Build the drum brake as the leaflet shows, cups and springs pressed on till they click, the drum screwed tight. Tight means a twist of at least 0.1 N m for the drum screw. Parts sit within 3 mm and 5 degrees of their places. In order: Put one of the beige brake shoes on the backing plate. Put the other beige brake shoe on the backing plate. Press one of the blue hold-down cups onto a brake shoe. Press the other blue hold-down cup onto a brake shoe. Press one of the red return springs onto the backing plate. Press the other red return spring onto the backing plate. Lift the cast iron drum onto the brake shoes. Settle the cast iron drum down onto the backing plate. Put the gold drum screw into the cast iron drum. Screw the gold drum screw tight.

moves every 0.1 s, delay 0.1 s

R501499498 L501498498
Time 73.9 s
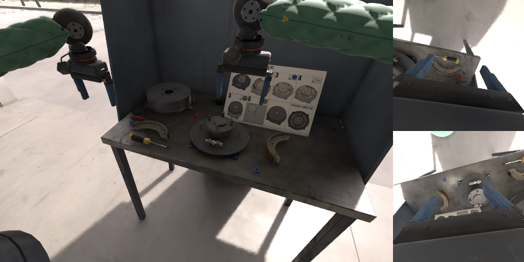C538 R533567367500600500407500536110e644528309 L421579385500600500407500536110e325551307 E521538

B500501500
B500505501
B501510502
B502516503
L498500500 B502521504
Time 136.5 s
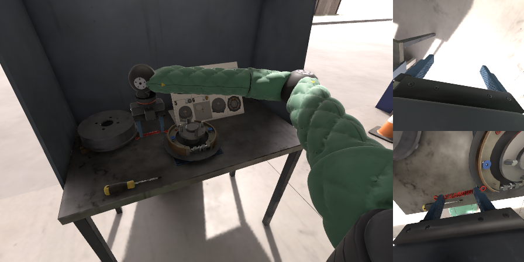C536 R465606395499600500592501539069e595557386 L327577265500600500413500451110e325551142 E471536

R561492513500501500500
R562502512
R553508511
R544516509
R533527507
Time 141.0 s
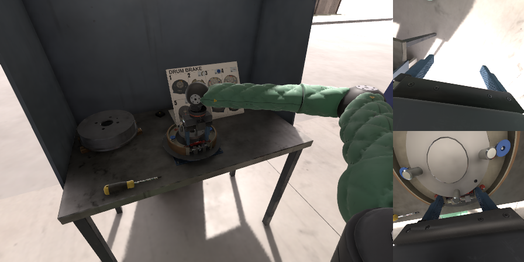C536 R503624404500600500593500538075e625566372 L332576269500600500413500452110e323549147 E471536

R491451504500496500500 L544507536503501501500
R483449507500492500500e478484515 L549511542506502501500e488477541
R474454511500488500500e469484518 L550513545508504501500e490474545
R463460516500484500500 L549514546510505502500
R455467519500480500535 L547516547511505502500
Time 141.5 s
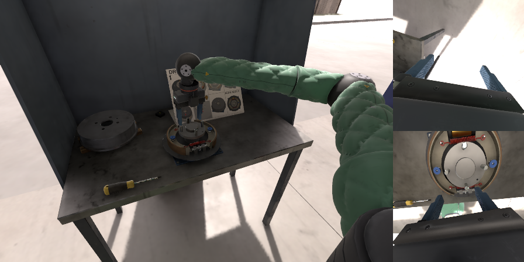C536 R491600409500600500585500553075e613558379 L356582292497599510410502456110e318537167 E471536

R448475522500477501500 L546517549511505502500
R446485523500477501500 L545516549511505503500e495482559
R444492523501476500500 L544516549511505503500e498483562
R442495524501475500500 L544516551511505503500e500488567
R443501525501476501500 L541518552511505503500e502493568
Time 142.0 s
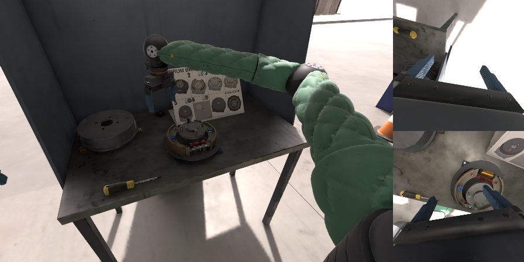C536 R461593421501600499554500584110e582555389 L380592318494596528406504465110e316529196 E471536

R443505525501477501500 L539518553511505504500e505495569
R442509524501476501500 L537518555511504504500e508498570
R443511524501476501500 L535518556511504504500e511503570
R443514525501476501500 L532519559512505504500e514509569
R444516525501477501500 L528520559511505504500e516513565
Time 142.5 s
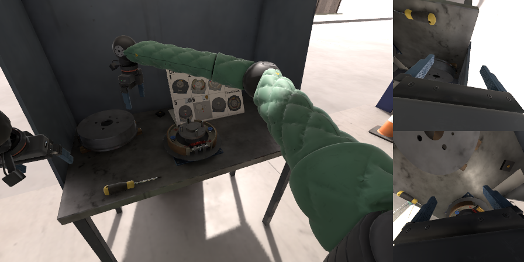C536 R430598434500600499512501599110e549555391 L399603348490588546404503474110e321528231 E471536

R445518523502478501500 L522520560510504504500e518515561
R445519523502480501500 L518520563509503504500e520518560
R448522523502486500500 L510520562507502503500e520519553
R451522522501491500500 L504519560505502503500e520518547
R460521517501495501500 L497516552e517516537
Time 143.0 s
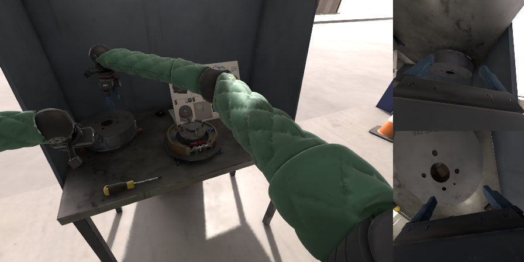C536 R401609446500600499481501598110e512557384 L406615380488581557402500479110e331534259 E471536

R471519512 L494512542502500501500e513516528
R485518507 L494510527e508515518
R497516502 L496511513e505513512
R502510501 L498507506
hold
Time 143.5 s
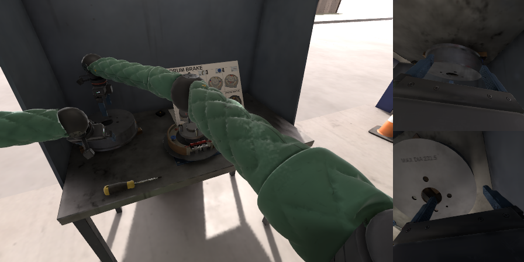C536 R392619450500600500479500598110e499561378 L404622393487580559402500479110e335539267 E471536

hold
hold
hold
hold
L502498499
L503497499
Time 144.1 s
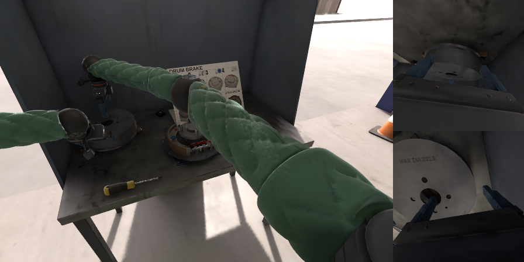C536 R392619450499600500479500598110e498561378 L404622393487580559402500479110e335539267 E471536

hold
hold
hold
R503499497 L502506499
R505499497500500499500 L504513499
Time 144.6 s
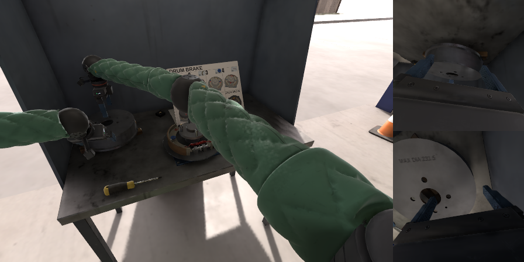C536 R392619450499600500479500598110e499561378 L404622393487580559402500479110e335540267 E471536

R505500498 L504520499
R503499498 L502523500e503518508
R502502498 L501525502e504518509
R502504498 L501525504e504519509
R502510498 L499519507e506517511
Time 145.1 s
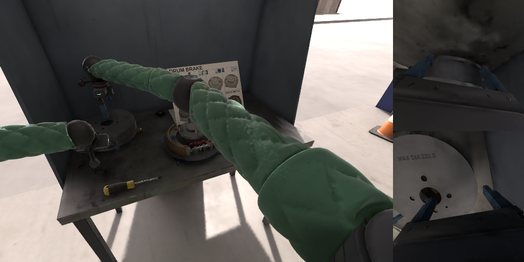C536 R393620449500600500479500598110e500562379 L405635394487580559402500479110e336547270 E471536

R502513499 L499514510e507515512
R502514498 L499511511e507512511
R502512499 L499509510e508511512
R502509499 L500507508e505510508
R501502499 L500502506e506506509
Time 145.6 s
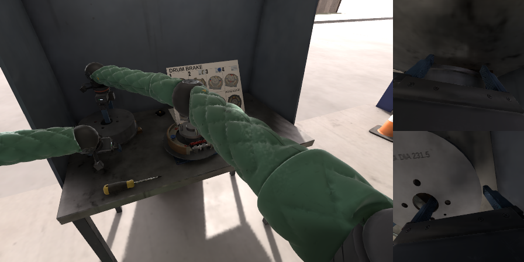C536 R393628449500600500479500598110e499565378 L403642399487580559402500479110e338551273 E471536

R502502498 L501503502
L501499501
hold
R502498498500500500460
R502498498500500500460
R502498499500500500460
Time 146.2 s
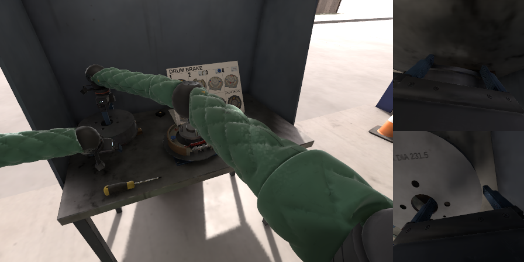C536 R393628449501600500479500598106e499566378 L403643400487580559402500479110e339551274 E471536

R502498499500500500460
R502498498500500501490 L501498500
R502498497500500501490 L501497502
R503497496500500500490 L500496504
R503495494 L500493506501501500500
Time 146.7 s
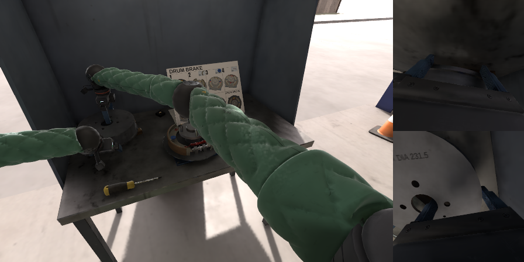C536 R393628449500600500480500598097e500566378 L403643400487580558402500478110e339551274 E471536

R503494492 L500489508
R503492489 L499485510
R504490487 L499482512
R503487486 L499479513
R502486486 L498477513
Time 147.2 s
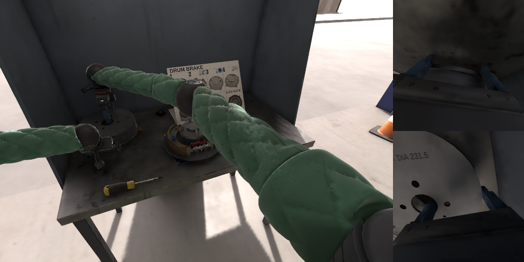C536 R395628448500600500481500598097e504565378 L404642399489582555402500480110e340550273 E471536

R500485486 L498475512
R499486485 L498475512
L497477512
hold
R499493487
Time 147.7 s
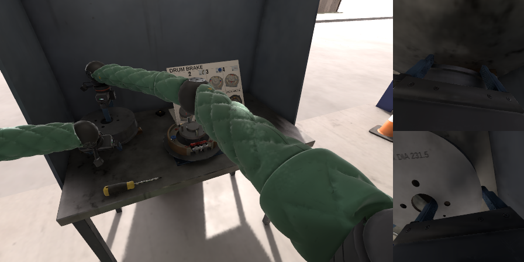C536 R395625448500600501480500598097e504564378 L404640399489583555402500480110e340548273 E471536

hold
R499491487 L498480514
R499485486 L498474513e506498508
R500479486 L498467513
R502472486 L500460513
